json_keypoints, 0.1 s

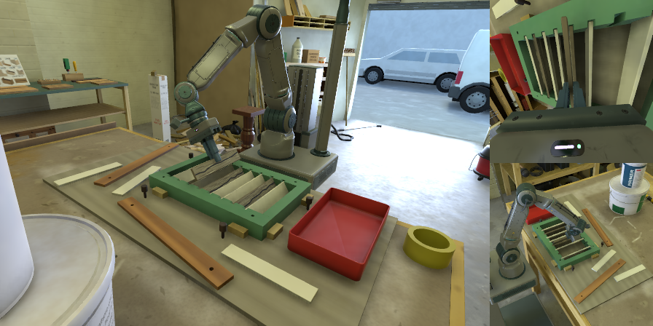R 459 -4 110, 0 55 -84, 1 -84 -55, 7. Base. Camera 1097 546 463, -76 -52 -40, -58 81 4
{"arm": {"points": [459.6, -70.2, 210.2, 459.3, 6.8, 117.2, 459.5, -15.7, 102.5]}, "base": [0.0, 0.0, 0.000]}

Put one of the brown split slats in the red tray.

{"arm": {"points": [458.6, -13.3, 212.3, 458.3, 59.3, 116.2, 458.4, 42.1, 105.4]}, "base": [-0.1, 0.0, 0.000]}
